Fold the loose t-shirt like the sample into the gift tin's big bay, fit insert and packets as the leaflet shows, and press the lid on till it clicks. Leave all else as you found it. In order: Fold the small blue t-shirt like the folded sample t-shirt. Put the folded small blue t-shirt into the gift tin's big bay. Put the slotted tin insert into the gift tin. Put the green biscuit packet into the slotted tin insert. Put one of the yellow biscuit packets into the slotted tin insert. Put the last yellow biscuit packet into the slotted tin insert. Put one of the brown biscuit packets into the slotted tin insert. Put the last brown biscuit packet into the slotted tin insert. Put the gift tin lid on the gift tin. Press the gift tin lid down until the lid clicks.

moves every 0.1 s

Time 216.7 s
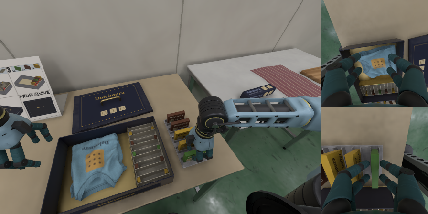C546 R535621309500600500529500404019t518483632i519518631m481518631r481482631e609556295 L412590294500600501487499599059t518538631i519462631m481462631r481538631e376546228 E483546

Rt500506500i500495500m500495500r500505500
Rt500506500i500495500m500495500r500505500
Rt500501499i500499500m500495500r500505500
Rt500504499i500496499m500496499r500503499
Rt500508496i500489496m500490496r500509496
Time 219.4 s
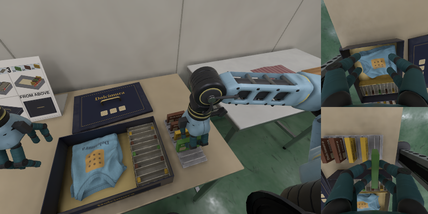C546 R525599310500600500529500404010t518488631i519515631m481514631r481487631e601549304 L412590294500600501487499599059t518538631i519462631m481462631r481538631e375546228 E483546

R456495507
R454496507e454492527
R455497506e454492523
R456499505e456494519
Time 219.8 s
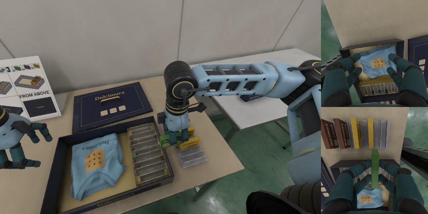C546 R512598312501600500529499404010t518488631i519515631m481514631r481487631e586547313 L412590294500600500487500599059t518538631i519462631m481462631r481538631e376546227 E483546

R457501503e457497516
R458504502e457502514
R461507502e461502511
R466509501e466504508
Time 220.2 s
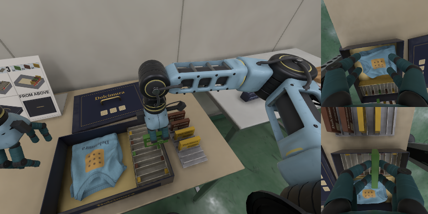C546 R496599314501600499529499404010t518488631i519515631m481514631r481487631e572546318 L412590294500600501487499599059t518538631i519462631m481462631r481538631e376546227 E483546

R475512501
R484514500501499501500
R491517500
R496520499
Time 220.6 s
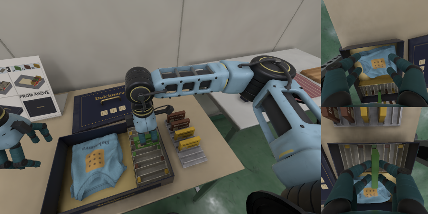C546 R489603314501600500529500404010t518488631i519515631m481514631r481487631e565548320 L412590294500600501487499599059t518538631i519462631m481462631r481538631e376546227 E483546

R498520499
R500518499
R501512499
hold
